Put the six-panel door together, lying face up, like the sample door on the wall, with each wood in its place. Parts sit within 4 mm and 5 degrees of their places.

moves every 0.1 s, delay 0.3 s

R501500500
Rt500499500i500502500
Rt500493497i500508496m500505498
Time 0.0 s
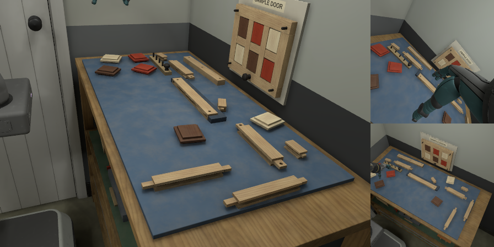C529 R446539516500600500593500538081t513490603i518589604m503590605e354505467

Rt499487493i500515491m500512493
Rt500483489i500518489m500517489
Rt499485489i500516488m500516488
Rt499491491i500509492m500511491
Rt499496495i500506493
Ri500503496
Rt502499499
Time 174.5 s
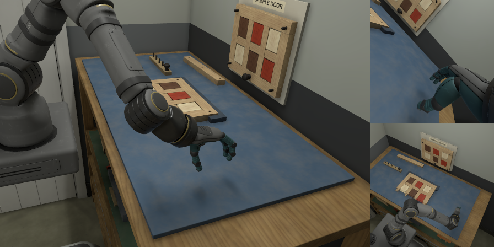C529 R527599393526596511588472538056t513505605i518574605m503574605e445517421

R488502586
R486502585499500503500t500499500
R481502584498500504500
R477501584498500504500
R472501582498500504500
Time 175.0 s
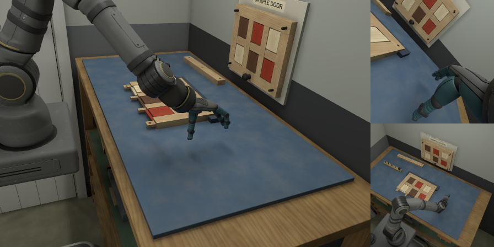C529 R525600430521597509589477539081t513490604i518589604m503589605e434511429

R469501581499500504500
R463502577499500504500
R457502574498499505500
R450502570498499504500e480499519
R445502566498499504500e480499517
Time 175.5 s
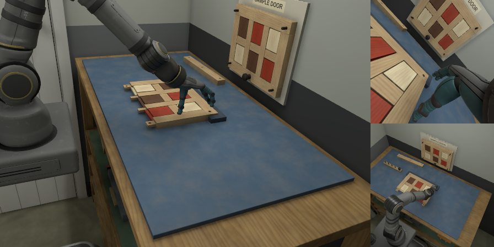C529 R516601464516599507590483539081t513490603i518589604m503589605e427509435

R439502561498500504500e480499513
R435502556498500505500e482499508
R431502551498500505500
R428503547498500504500
R426502543498500504500
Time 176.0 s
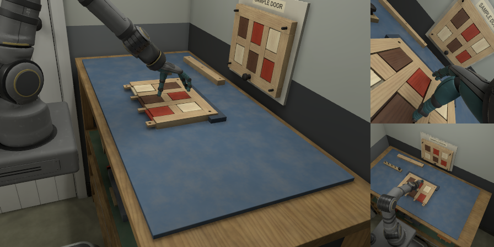C529 R498602493510599504591489540081t513490603i518589604m503589605e421509442

R424502540498499504500
R425502536498499504500
R430504531499499504500
R447513521499500504500
R466521512
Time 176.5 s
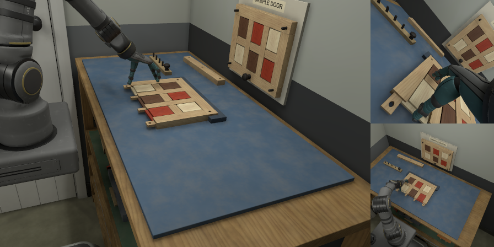C529 R470603513504600501592495540081t513490603i518589604m503589605e414509445

R485522502
R496517495
R503509491
R505503491
hold
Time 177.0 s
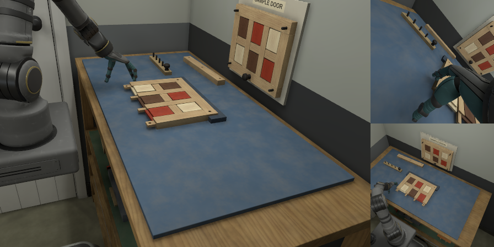C529 R449608522500600500592500540081t513490603i518589604m503589605e411511450

R503500496
hold
hold
hold
hold
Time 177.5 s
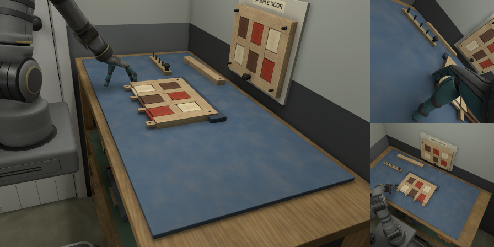C529 R450610519500600500592500540081t513490603i518589604m503589605e412511450

hold
R502499499
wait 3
R500491501t500504502i500498501m500498500
R499482503t500510501i500492501m500492500
R499477503t500512501i500489501m500489500
R499478502t500513500i500489500m500489500
R500485501t500511500m500488500
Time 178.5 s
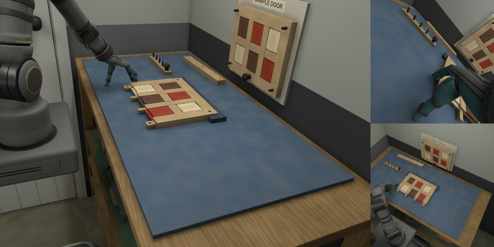C529 R450609519500600500592500540081t513492604i518588605m504588605e412511450

R501491500t500511500i500493499m500488500
Rt500513500i500489500m500488500
Rt500507500i500488500m500489500
Ri500489500m500495500
Rt500503500i500495500m500496500
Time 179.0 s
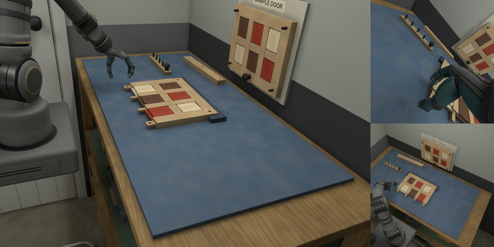C529 R450602520500600500592500540049t513510605i518573605m504570606e411509446

Rt500501500i500499500
Rt500507499i500497499m500496499
R501493499t500501500i500499500m500499500
R501481499t500505499i500495499m500498499
R501468499t500499500i500500501m500501500
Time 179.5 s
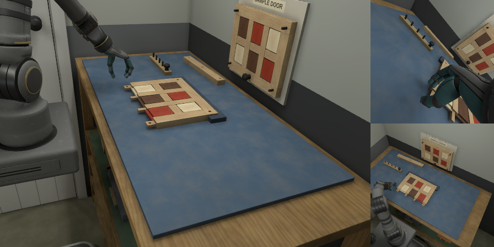C529 R450602520500600500592500540033t513517605i518562605m504561606e411509445

R500459500i500501500
R500460500
R501466500
R501477499
hold
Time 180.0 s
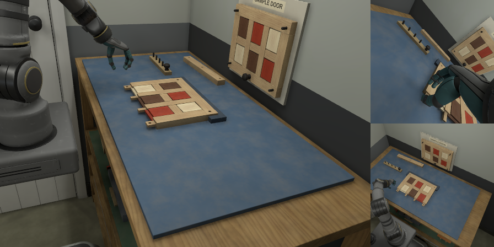C529 R450593520500600500592500540029t513519604i518560605m504560605e411508441

hold
hold
hold
hold
R501499500
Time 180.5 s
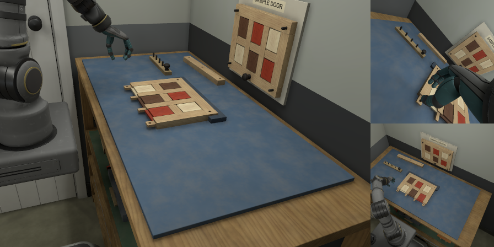C529 R450586520500600500592500540029t513519604i518561605m504560605e410507437

R503499503502501500500
R505498508505502500500
R508496514510503500500
R511495521514504501500
R514493527519505502500
R516491533523506503500
R517488538527506505500
R517486542529506507500
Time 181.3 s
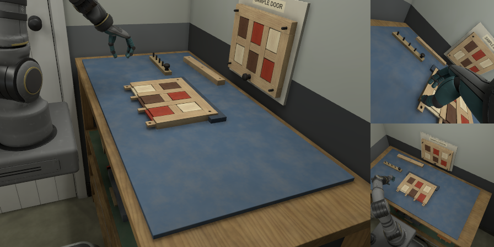C529 R451585523500600506592497538029t513519604i518561605m504560605e411507438

R516484545532504511500
R514483546533503515500
R510484545534501520500
R506485542533499525500
R502487538530497530500e513509519
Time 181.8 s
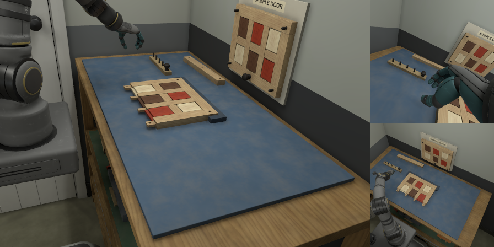C529 R458580541496590543596491527029t513519604i518561605m504560605e413508443

R501490531526496536500e516510518
R502493523520495540500e519511518
R506496513514495544500e519512517
R514498502507497546500e520512515
R525500491501500546500
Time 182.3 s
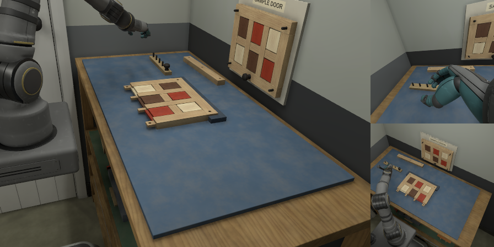C529 R460573558471558577596510528029t513519604i518561605m504560605e417512451

R535504480493504546500
R543508469486508545500
R548514459478512545500
R550519449472516543500e527513502
R551524439466520542500e528513500
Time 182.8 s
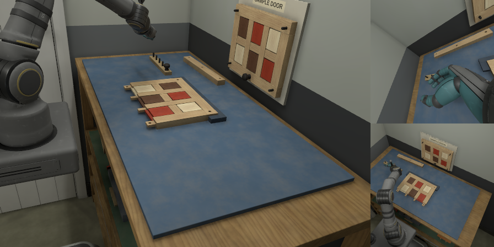C529 R466572560445521581573559534030t513519604i518561605m504560605e425516456

R551527430461525540500e528513498
R549529421456530537500e527513498
R547528414453534533500e525513496
R543524408451538529500e524513495
R539519405450540525500e523513494
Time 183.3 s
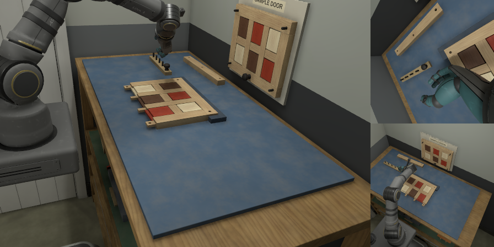C529 R484579539453519586527596494030t513519604i518561605m504560605e435521457

R534514404450542522500e522513494
R529508405451542518500e521512494
R523502408452541514500e519511493
R518496414454539511500e517511493
R513492422458536508500e515510493
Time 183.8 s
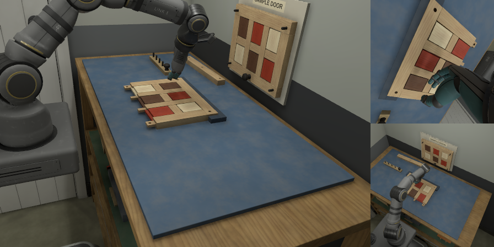C529 R501590503480560578469572437030t513519604i518561605m504560605e445526455

R509489431461533505500e513509493
R505487440466529504500e511508494
R503487450470525502500e509507495
R502488460476520502500e508506496
R501490471481515501500e506505497
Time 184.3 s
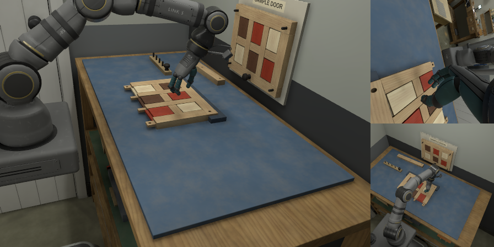C529 R508590467498594535425522438030t513519604i518561605m504561605e451530451

R500493480487510501500
R500496489493506500500
R500498495
hold
hold
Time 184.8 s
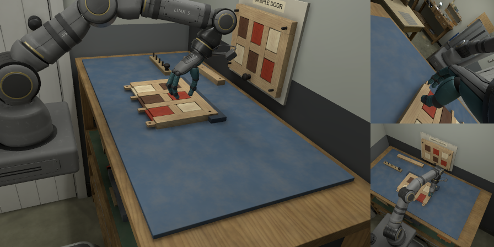C529 R508586451500600503409501458030t513519604i518561605m504560605e454532449

hold
hold
hold
R499500500
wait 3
R500512499t500498500i500501500m500502500
R501526499t500492500i500507500m500507500
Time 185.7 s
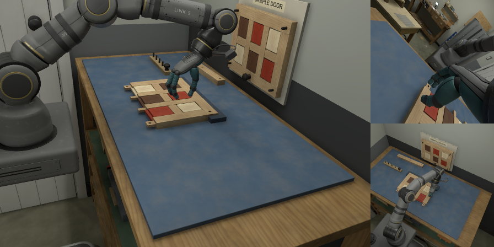C529 R508586449500600500408500460030t513519604i518561605m504560605e454532449

R501544498t500487500i500513500m500512500
R501554498t500483500i500517500m500516500
R500554499t500482500i500518500m500518500
R499547501t500483499i500513500m500517500
R497533504
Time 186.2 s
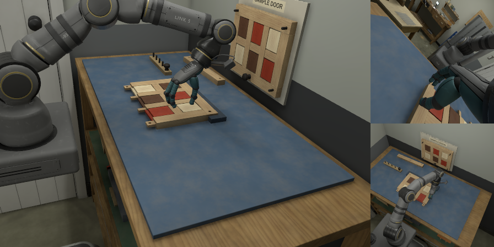C529 R508594449500600500408500460047t513510604i518569605m504569605e455533450

R496520506500500500500i500505499
R496509507
R497503507
R498500505
hold
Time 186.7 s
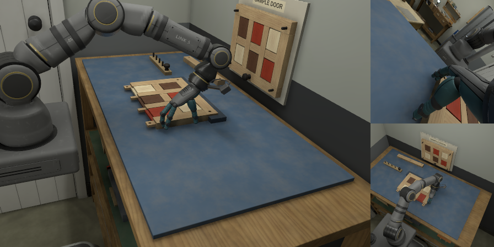C529 R508609450500600500408500460081t513491604i518586605m504588605e457538452

hold
Rm499500500
R500500500
hold
R501495499t500505501i500498501m500495500
R502486496m500495500
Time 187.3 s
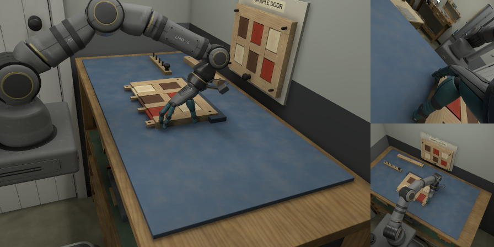C529 R507610452500600500408500460081t513490603i518588604m504589605e457538453

R502479495i500497501m500495500
R501477496t500503500m499500500
R501482498t500507501i499496501m500499500
Rt499500500i500498500
R500495500t500498500
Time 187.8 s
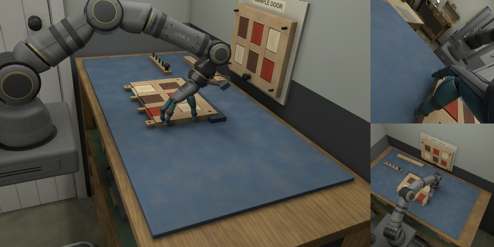C529 R507606451500600500408500460077t513495604i518586605m504584605e456537453

hold
Rt500499500
hold
hold
B500506500
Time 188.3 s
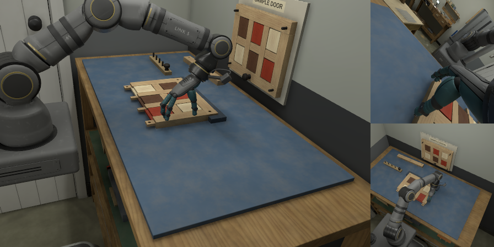C529 R507602451500600500408500460075t512496605i518583606m504583605e456536452

B500515500
B500527500
B500537500
B500547500
B500555500
B500561500
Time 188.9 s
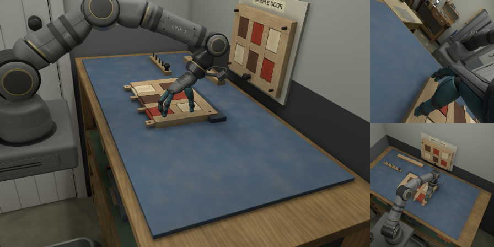C529 R504602458500600500408500460075t512496605i518583606m504583605e453536457

B500566499
B500569499
B500570500
B500569500
B500566500
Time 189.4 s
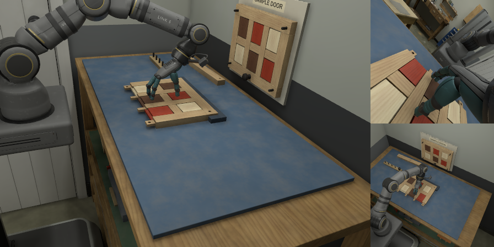C529 R492602486500600500408500460075t512496605i518583606m504583605e442536484

B500561500
B500555500
B500548499
B500538499
B500528500
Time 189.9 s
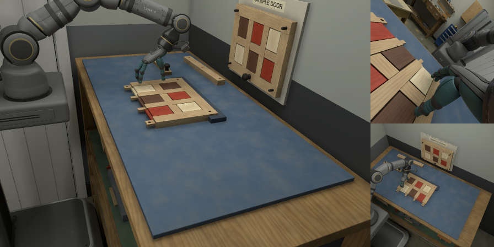C529 R478602518500600500408500460075t512496605i518583606m504583605e428536516

B500517500
hold
hold
hold
hold
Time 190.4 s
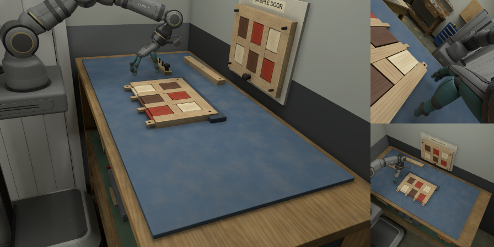C529 R472602532500600500408500460075t512496605i518583606m504583605e421536533

hold
hold
R503491502500495500500
R506483504500489500500
R512483510500477500500
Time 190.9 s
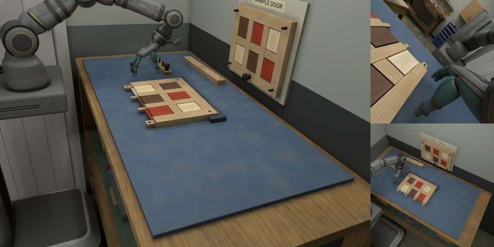C529 R472602531500600500408500460075t512496605i518583606m504583605e421536533

R517489514500466500500
R521496518500458500500
R523499520500454500500
R524500521500452500500
R524500521500452500500
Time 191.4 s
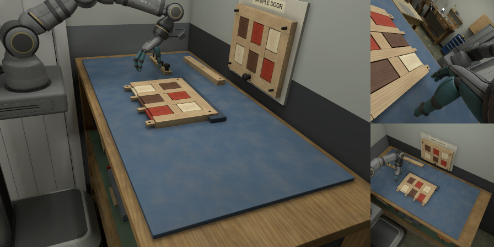C529 R476598534500600500422500438075t512496605i518583606m504583605e421537534

R524499521500452500500
R525499520500452499500
R525499521500452499500
R525500521500452499500
R526500522500452500500
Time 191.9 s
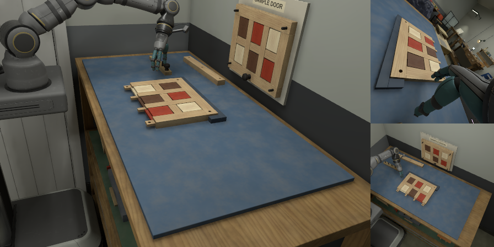C529 R486598542499600500476500403075t512496605i518583606m504583605e419539539

R526500522500452500500
R527500522500453500500
R527500522500453499500
R528500521501453499500
R528500522501452500500
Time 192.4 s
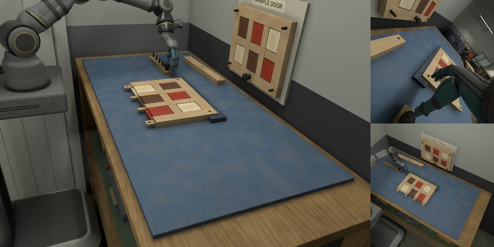C529 R497598551499600500541500409075t512496605i518583606m504583605e414535541

R529499522501452500500
R529499522501452500500
R530499522501452499500
R530500523501452499500
R531500523501453500500
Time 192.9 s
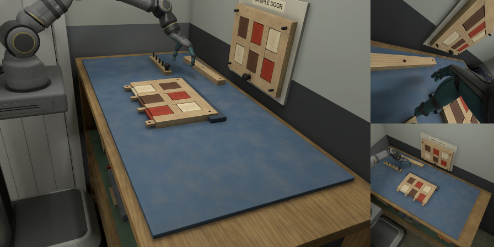C529 R508598560499600499588501453075t512496605i518583606m504583605e415532537

R531500522501454500500
R529503520501457500500
R525506516502463499500
R518512510502474499500
R511516504502485500500
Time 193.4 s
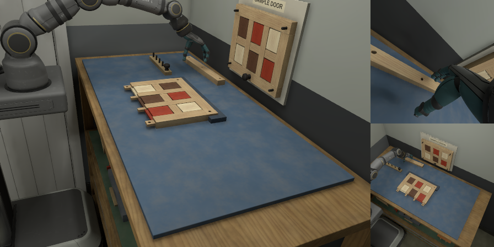C529 R520599569499600499599501517075t512496605i518583606m504583605e424538529

R506514501501493500500
hold
hold
hold
hold
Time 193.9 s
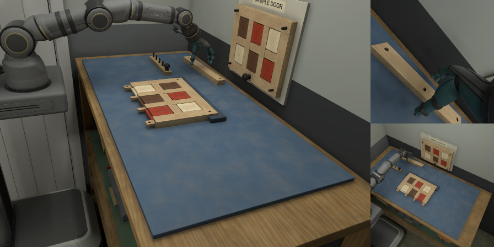C529 R526603573500600500589500545075t512496605i518583606m504583605e432553526

R500509500t500502500i500498500m500497500
R499517500t500504500i500496500m500495500
R499521500t500504500i500496500m500495500
R500518500t500504500i500496500m500495500
R500511500t500504500i500496500m500495500
Ri500496500m500495500
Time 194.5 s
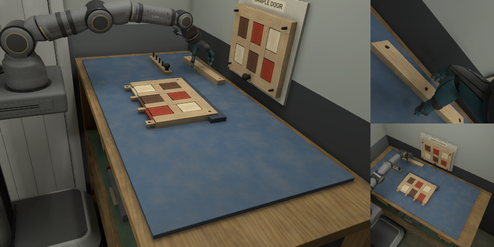C529 R526606573500600500589500545071t513498605i518581606m504581605e433554526

Rt500503500i500496500m500495500
Rt500503500i500496500m500495500
Rt500504500i500496500m500495500
Ri500496500m500495500
Rt500504500i500496500m499500500
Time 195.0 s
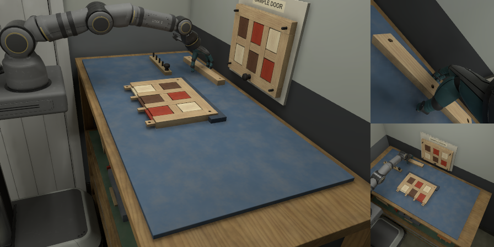C529 R526611573500600500589500545060t513503605i518575606m504574605e433555526

Ri500496500m500501500
Rt500504500i500495500m500502500
Rt500504500i500495500
Rt500504500i500501500
R500500499t500504500i500502500
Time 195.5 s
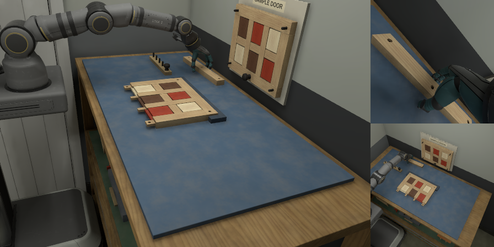C529 R526611573500600500589500545050t513508605i518569606m503570605e433555526

Rt500504500
Rt500504500
Rt500504500
Rt500504500
Rt500504500
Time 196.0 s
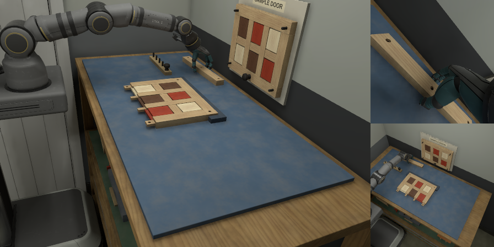C529 R526611573500600500589500545044t513514605i518569606m504571605e433555526

Rt500504500
Rt500504500
Rt500504500
Rt500504500
Rt500502499i500498500m500499500
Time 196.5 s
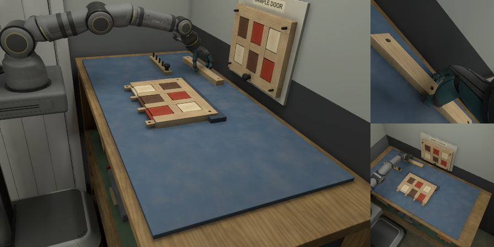C529 R526611573500600500589500545038t513519605i518569606m504571605e433555526

Rt500506498i500495499m500497499
Rt501512496i500491499m500495499
Rt501515495i499490498m500495499
Rt501513496
Rt501513497i499489499m500496500
hold
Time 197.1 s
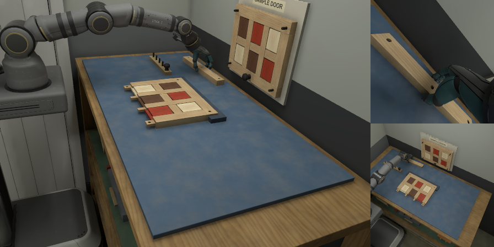C529 R526611573500600500589500545032t513523604i518567605m504568605e433555526

R500497500i500490499
R500487500t502514496
R500473499
R499459498
R498452494
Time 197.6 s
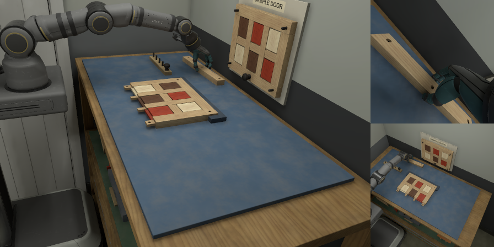C529 R526611573500600500589500545030t513524604i517566605m503567605e433555526

R493459479
R488470463
R481482445501501500500
R475490433
R471496425
